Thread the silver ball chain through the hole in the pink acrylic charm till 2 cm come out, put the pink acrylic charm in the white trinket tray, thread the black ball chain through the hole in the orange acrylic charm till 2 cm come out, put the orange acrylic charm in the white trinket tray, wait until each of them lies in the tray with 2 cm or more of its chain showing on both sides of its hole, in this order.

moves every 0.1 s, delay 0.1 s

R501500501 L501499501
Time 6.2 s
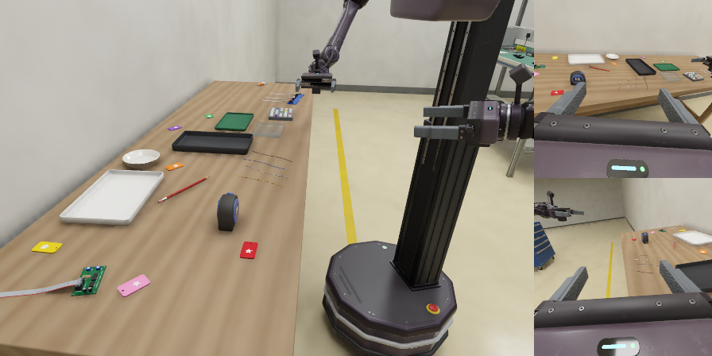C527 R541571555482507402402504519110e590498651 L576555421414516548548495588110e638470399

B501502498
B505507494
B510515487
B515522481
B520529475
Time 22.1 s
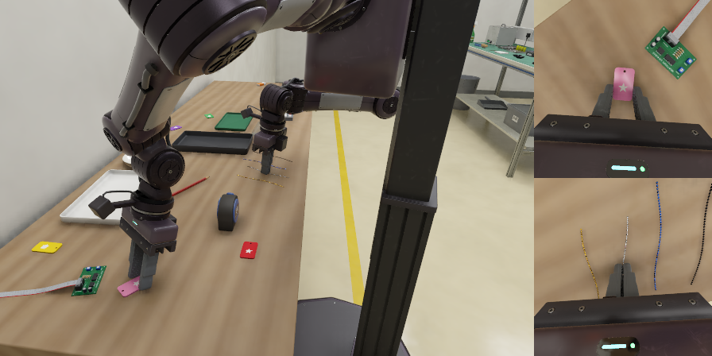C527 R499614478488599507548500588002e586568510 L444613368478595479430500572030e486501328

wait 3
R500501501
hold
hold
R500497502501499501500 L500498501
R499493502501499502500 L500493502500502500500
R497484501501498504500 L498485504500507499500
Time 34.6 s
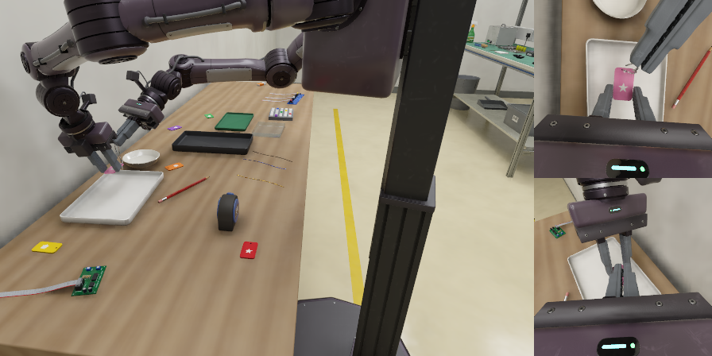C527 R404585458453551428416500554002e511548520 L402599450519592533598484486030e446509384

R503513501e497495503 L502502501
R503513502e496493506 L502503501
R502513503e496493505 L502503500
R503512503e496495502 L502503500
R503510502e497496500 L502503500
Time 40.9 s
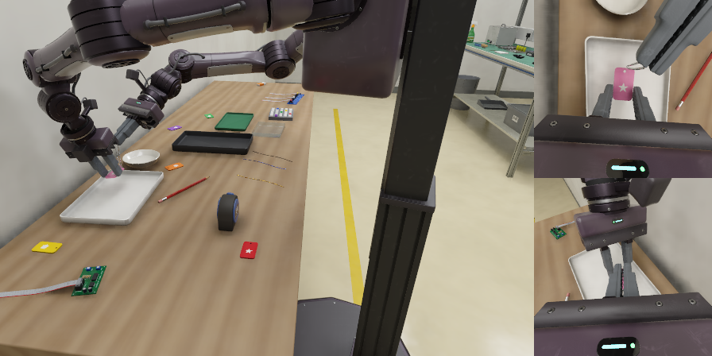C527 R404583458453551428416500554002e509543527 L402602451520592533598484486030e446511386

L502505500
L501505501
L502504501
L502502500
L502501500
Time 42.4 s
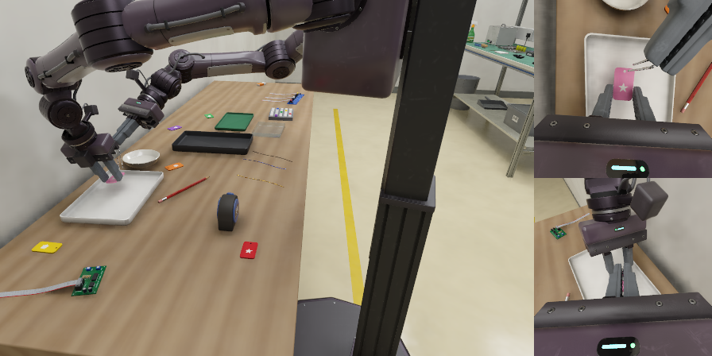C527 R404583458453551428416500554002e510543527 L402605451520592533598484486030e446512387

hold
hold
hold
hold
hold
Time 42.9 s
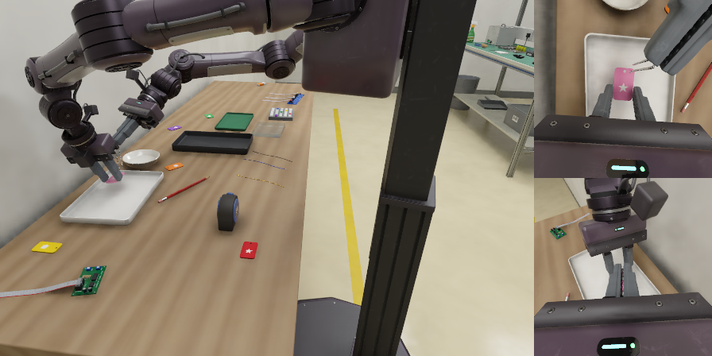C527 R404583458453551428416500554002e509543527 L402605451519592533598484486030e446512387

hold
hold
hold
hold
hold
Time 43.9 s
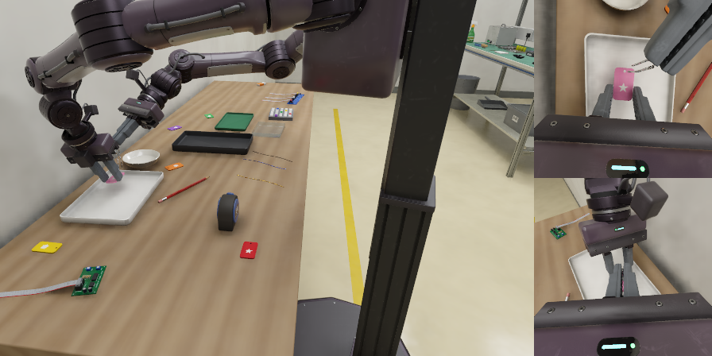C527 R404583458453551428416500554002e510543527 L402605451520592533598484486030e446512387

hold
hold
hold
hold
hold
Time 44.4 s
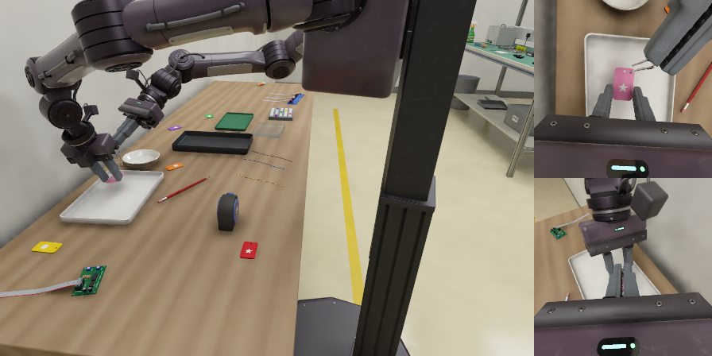C527 R404583458453551428416500554002e510543527 L402605451520592533598484486030e446512387

hold
hold
hold
hold
hold
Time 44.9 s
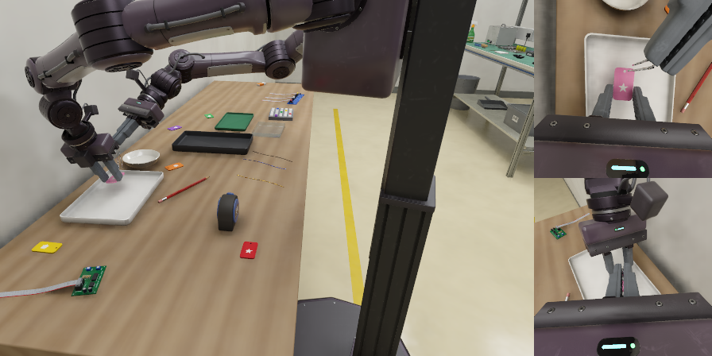C527 R404583458453551428416500554002e510543527 L402605451520592533598484486030e446512387

hold
hold
hold
hold
hold
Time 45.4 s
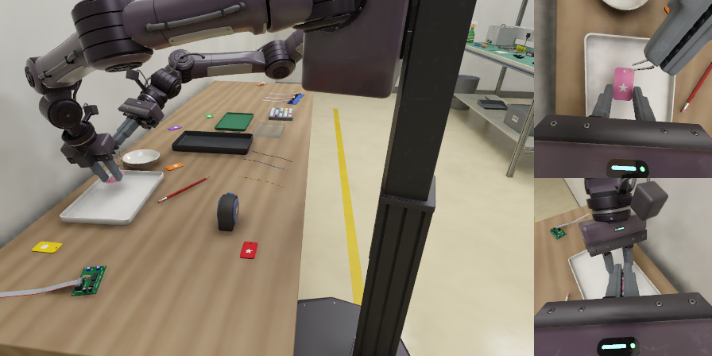C527 R404583458453551428416500554002e510543527 L402605451520592533598484486030e446512387

hold
hold
hold
hold
hold
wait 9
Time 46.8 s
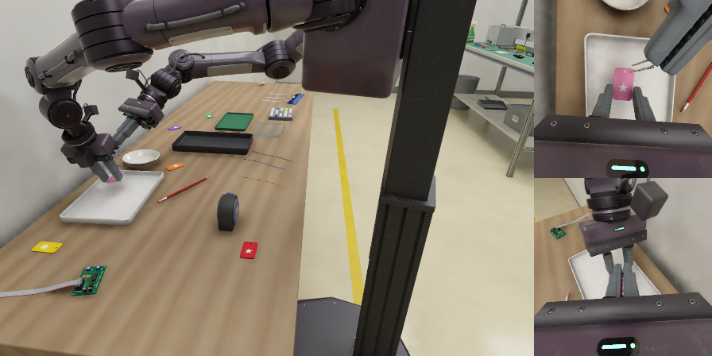C527 R404583458453551428416500554002e510543527 L402605451520592533598484486030e446512387

hold
hold
hold
hold
hold
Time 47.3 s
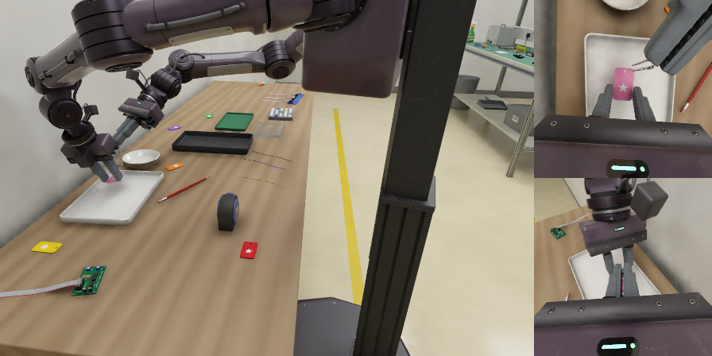C527 R404583458453551428416500554002e510543527 L402605451520592533598484486030e446512387

hold
hold
hold
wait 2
L504498500
L505498500
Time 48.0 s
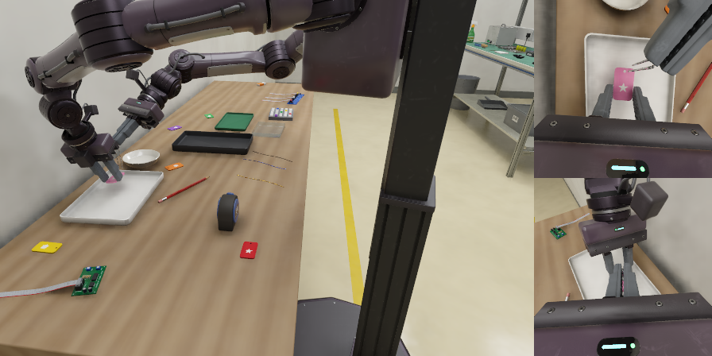C527 R404583458453551428416500554002e510543527 L402605451520592533598484486030e446512387

L504498499
L504498500
L503497500
L502496500
L501495500
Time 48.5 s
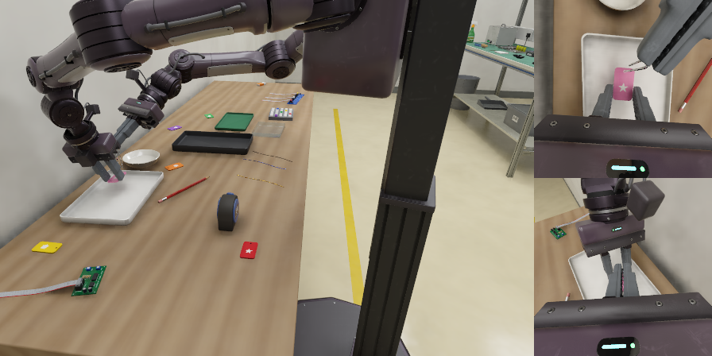C527 R404583458453551428416500554002e510543527 L403605450519592533598484486030e446512386

L501496501
L501496501
L501496500
L501496500
L501496500
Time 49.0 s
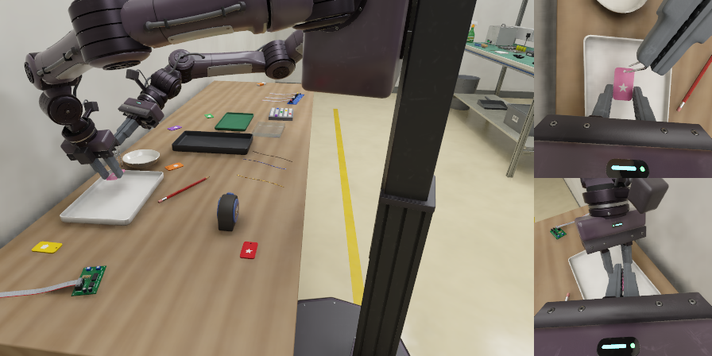C527 R404583458453551428416500554002e509543527 L403603451520592533598484486030e446511386

L502495500
L502495500
L501496501
L501496501
L502496500
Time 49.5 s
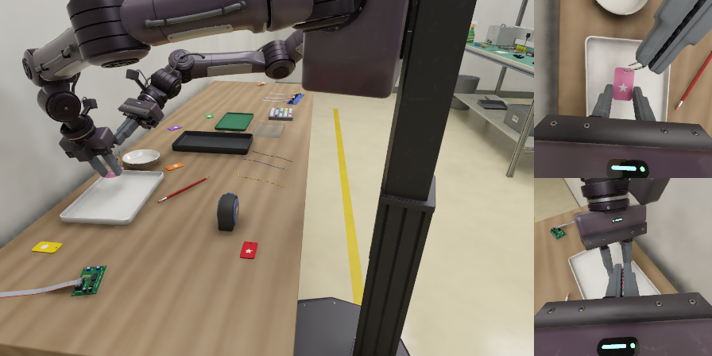C527 R404583458453551428416500554002e509543527 L402601451519592534598484486030e446511385

L502496500
L501496500
L502496500
L503495500
L503495500
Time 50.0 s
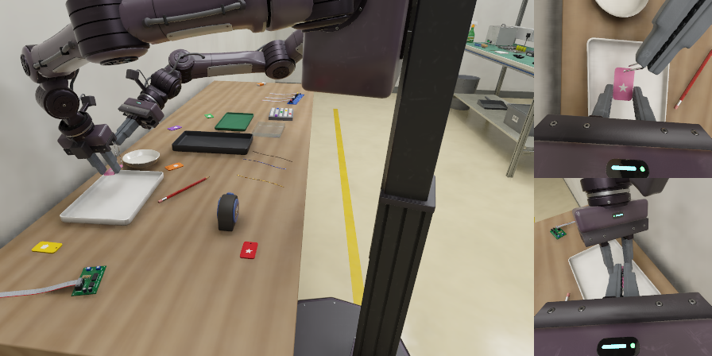C527 R404583458453551428416500554002e510543527 L402600450519592534598484486030e446510385

hold
hold
hold
R502500501
R502502501
R502505501
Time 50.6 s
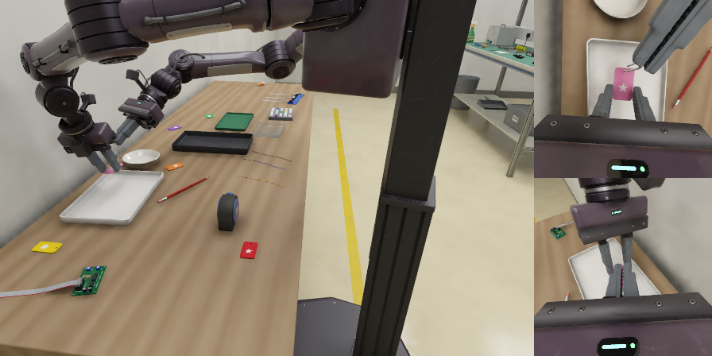C527 R404584459453551428416500554002e510543527 L402599450520592533598484486030e446509385

R502508500
R502511500 L502500501
R502513501 L502501501
R503513502 L503503500
R503513502 L503503500
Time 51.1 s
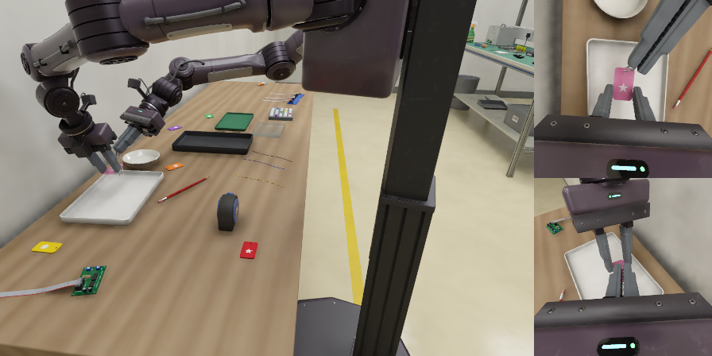C527 R404590459454551428416500554002e510544526 L402600451519592534598484486030e446510385

R503512502 L502503500
R503510502e496496499 L502503500
R503508502e496495499
R502504503 L502500500
R502501501
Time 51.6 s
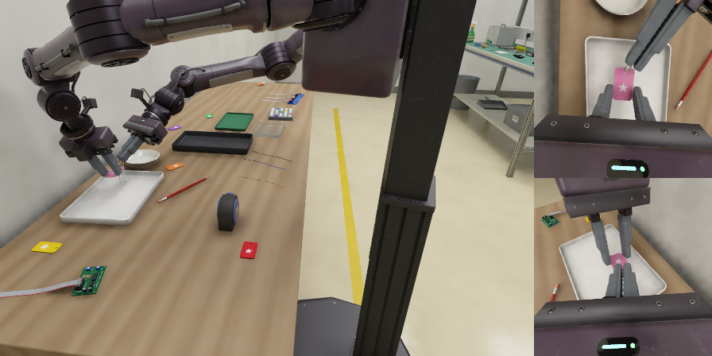C527 R405596459453551428416500554002e510544526 L402601450520592533598484486030e446510385

R502500500
hold
hold
hold
hold
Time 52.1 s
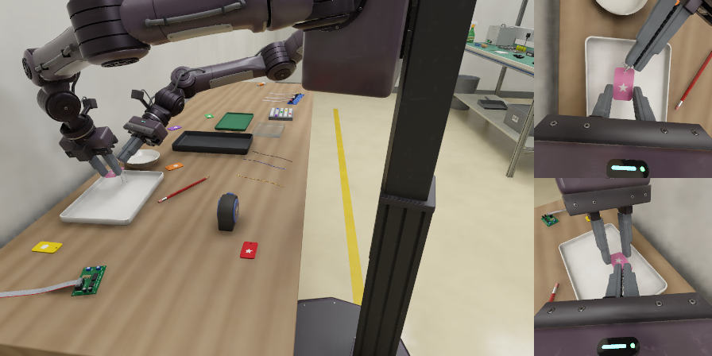C527 R405596459454551428416500554002e510544526 L402601450520592533598484486030e446510385

hold
hold
R502499501500500500513
hold
hold
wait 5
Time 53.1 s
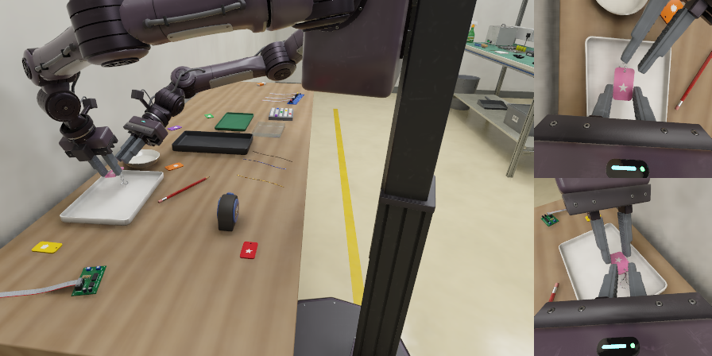C527 R405596459454551428416500554015e510544526 L402601450519592533598484486030e446510385

hold
hold
hold
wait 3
R508490510
R515481521 L502499500500500501500
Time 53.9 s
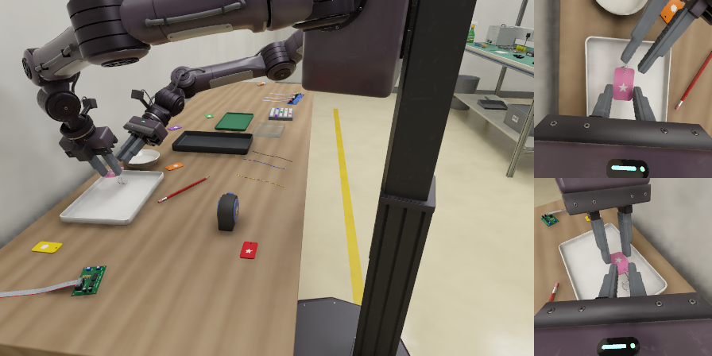C527 R405596459454551428416500554015e510544526 L402601450520592533598484486030e446510385

R518478525 L503501499500500503500
R518481523500500500500 L504502497502500505500
R516489515500502498500 L504506492503500507500
R516497508501504494500 L503510487503500507500
R521501507502506491500 L501513484502500506500
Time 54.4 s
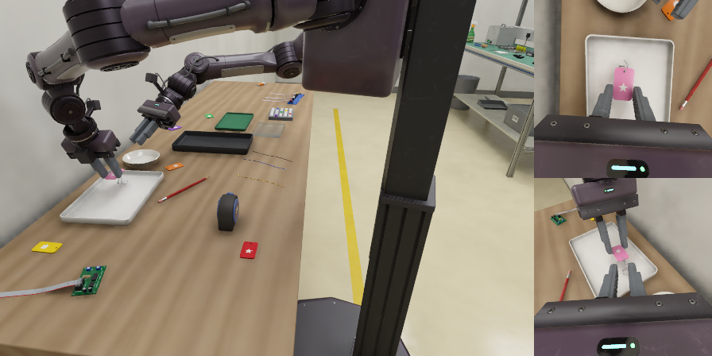C527 R413587471453552429417501556015e519545538 L403603449513593536599492486030e448511378

R527502509502508489500 L499514484502499505500
R530503512502509488500 L500513486501499503500
R530503512502510488500 L501511489501500502500
R530504511503510489500 L501507493
R529503511503511489500 L501504496500500501510
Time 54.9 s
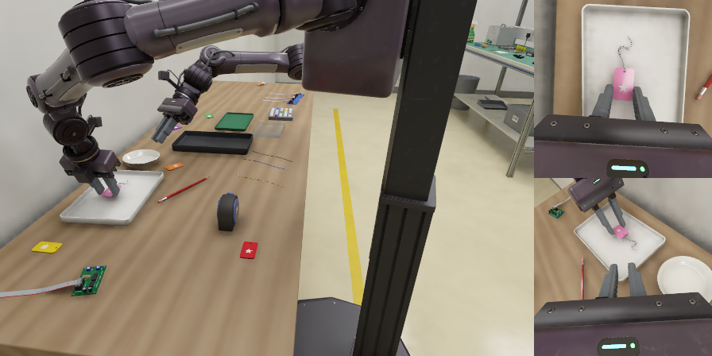C527 R428589476455565439430516570015e531548545 L402611440506592539599500486030e451515369

R529503511503511489500
R530503511503511490500e515503505
R530503511503511490500 L501499500
R528503511502511491500
R517502507502507495500
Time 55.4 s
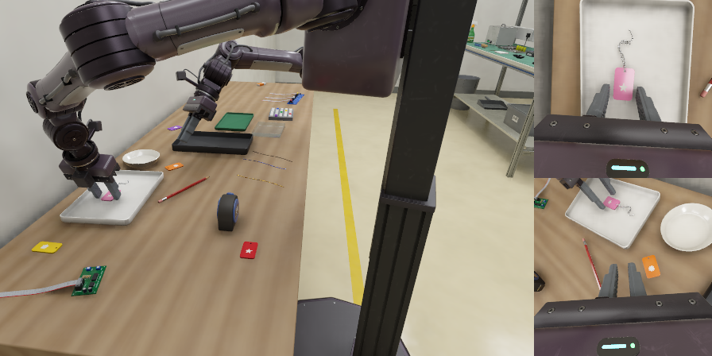C527 R442591481457576452448523582015e538549549 L402612440505592539599500486040e451515369

R506500502501502498500
hold
hold
hold
hold
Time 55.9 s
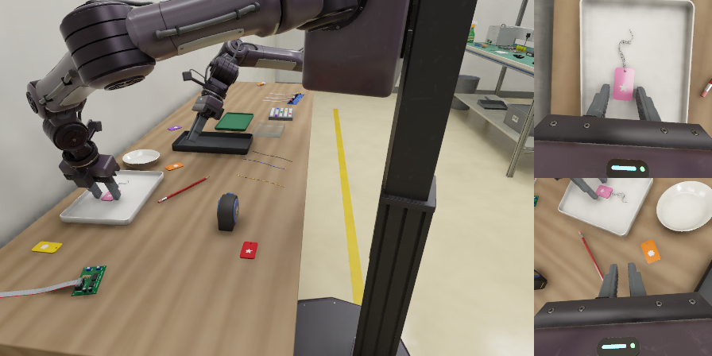C527 R446592483458579456455524586015e540548550 L402612440505592539599500486040e451515369

R514501505501505497500
R526502510503511493500 L501497500
R531503512503513492500 L501489497
R530503512503513492500 L501480495
R531503511504514493500 L501476493
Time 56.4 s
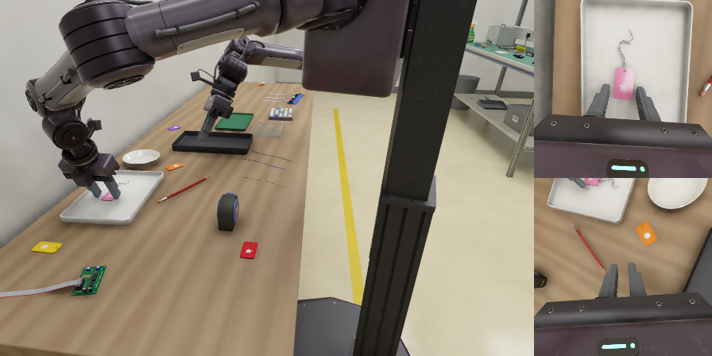C527 R455593487459584464468524592015e545548552 L402610439505592539599500486040e451514368

R530503511504514493500e508494508 L501478494500499499500
R530503512504513493500e504486514 L503485500498493497500
R530503512504513494500e501481516 L505490508496485495500
R530503512504514495500e500480516 L508492516494476493500
R530503512504515495500e498481514 L511492521493468492503
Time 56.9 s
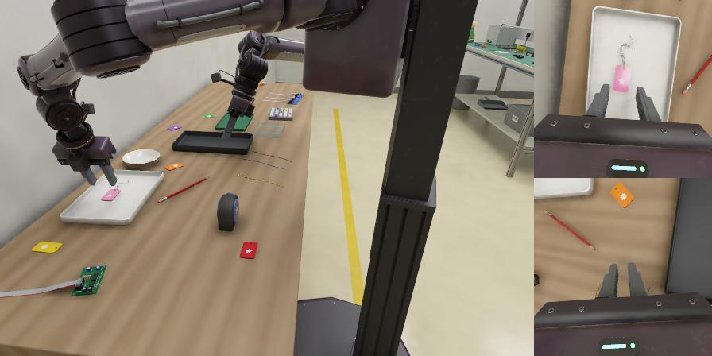C527 R471594493463591480496520598015e550542558 L403601439504593537600496498040e452510365

R531503512504515495500e496482511 L514492525494464492500
R531503512504514496500e496482510 L516494527496463493500
R531503512504514496500e494483508 L519497530498463494500
R530503511504515497500e490484505 L521499531500463495500
R530503511505515497500e488488505 L521499533502463496500
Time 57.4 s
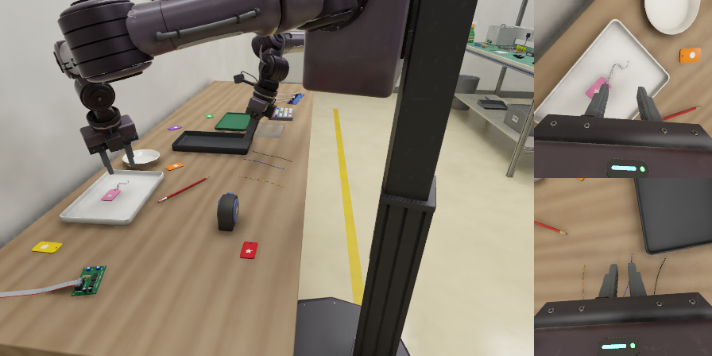C527 R487596499467594497524512596015e549532565 L410598452497596528579485560043e450514371

R531504511505515497500e480482504 L521499532502463496500
R530505510505515498500e467470503 L521499532503463496500
R529505510505514499500e460465499 L522499532504463497503
R524504509504511499500e463469495 L523500531505463497500
R518503507503508499500e470477492 L523500530505463496500
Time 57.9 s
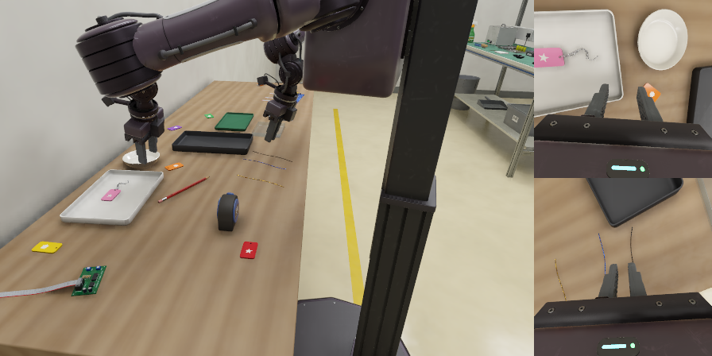C527 R503599505471595514550503586015e536519566 L421597470484595526520477595043e450521381

R510501503502505499500e481487494 L522500529502464495500
L521501528498466493500e499500553
R501500500 L520504526491468491500e499485568
L517505522485471490500e504476578
L514503517485477492500e511475571
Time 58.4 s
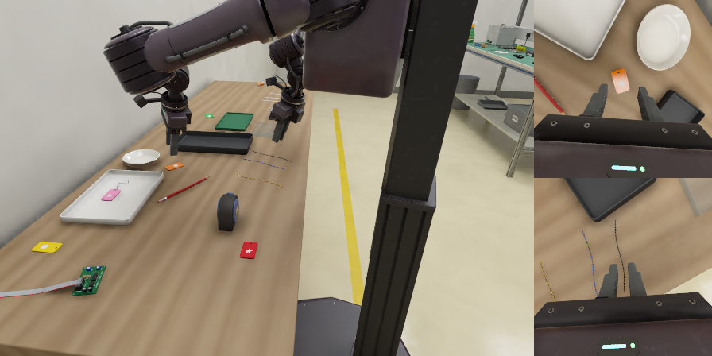C527 R508600507473595519557500582015e528513564 L433599486482598512455481587046e449523405

L510501511488483494500e514475555
L505499504494491497500e509483531
hold
hold
hold
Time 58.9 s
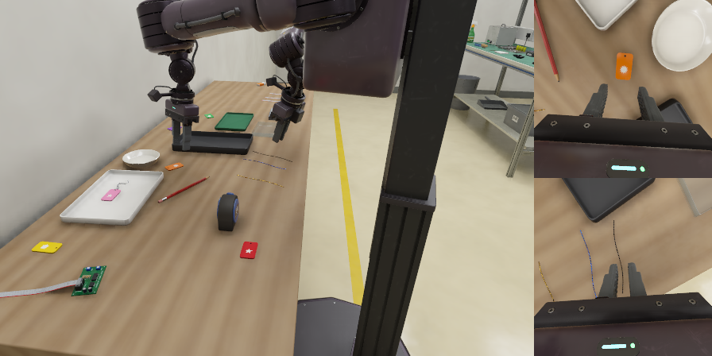C527 R508600508473595518557500582015e528513564 L437600492490599491433500574046e453513428

hold
hold
R501499498
hold
R500499497
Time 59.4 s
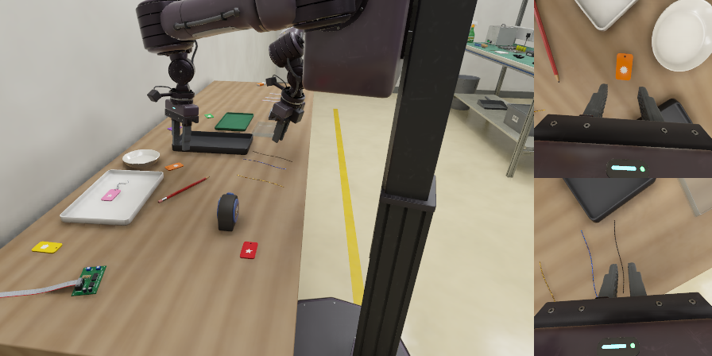C527 R508600508473595518557500582015e527513564 L437600492490599491433500574046e453513428

hold
hold
hold
R499506499499498497500e507494505 L500505498e501499503
R497513500497495494500e515492509 L498512496e503498504
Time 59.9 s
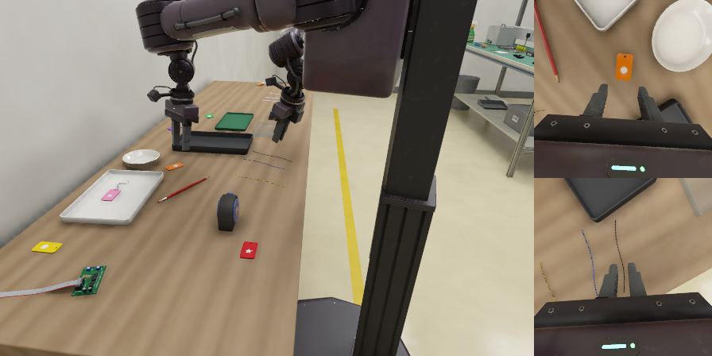C527 R508600507474595518557500582015e527513564 L437600492490599491433500574046e453513428

R494520501495492492500 L496519495e502499505
R493524502494491491500 L495523495e503503505
R494522502495493492500 L497521496e504507505
R496517500496495495500 L498516497
R498511499 L499510497
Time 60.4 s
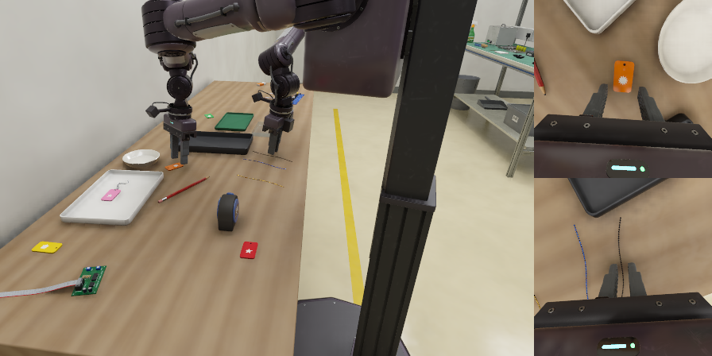C527 R504612509487599507545500589015e536512568 L434612490490599491433500574046e455514430

R501506498 L501506498
R502502498500500500500 L502502498
hold
hold
L501500498500500500482
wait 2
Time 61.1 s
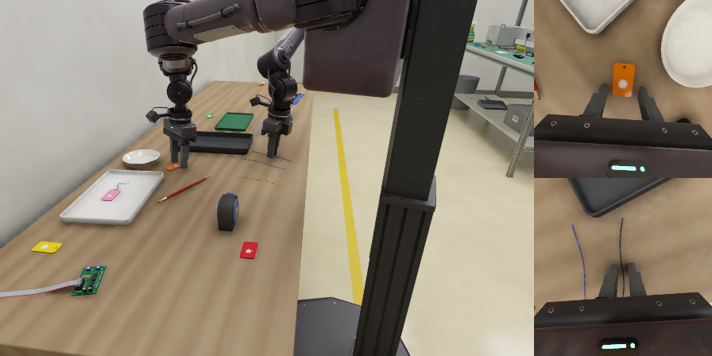C527 R504614509487599506544500590015e536513568 L434614490490599491433500574046e455515430

hold
hold
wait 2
L501500499500500500497
hold
hold
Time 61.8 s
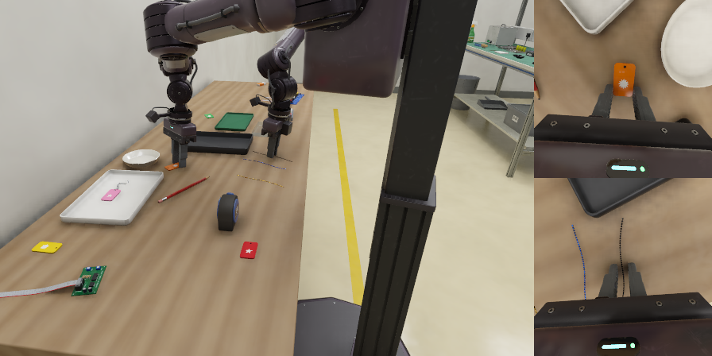C527 R504614509487599506544500590015e536513568 L434614490490599491433500574030e455515430

L501500498
R501500498500500499497
R501500498500500499496
hold
hold
R502500499
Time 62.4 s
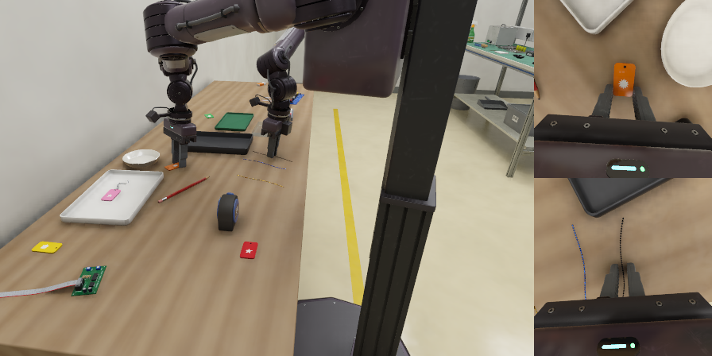C527 R504614509488599506544500590011e536513568 L434614490490599491433500574030e455515430

R502500499500500500497
hold
R501500499500500500497
hold
R500500499500500500505
